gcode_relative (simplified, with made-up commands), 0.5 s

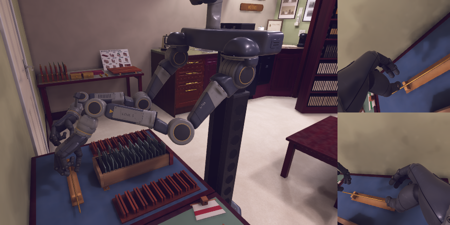R 678 -143 124, 1 80 -60, 100 -1 0, 28, tips 15 25 124, 24 68 125, 6 68 126, -10 40 66, -22 39 59. L 678 62 117, 0 14 -99, -100 0 -1, 14, tips 15 -32 124, 24 -61 125, 6 -62 126, -10 -40 66, -21 -39 59. Base. Camera 692 759 600, -46 -79 -39, -87 50 1

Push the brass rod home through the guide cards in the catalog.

T1 G91 G1 X0.7 Y0.5 Z-42.9 A0.0 B0.0 C0.0 S27.7
T2 G91 G1 X-0.8 Y0.2 Z-42.8
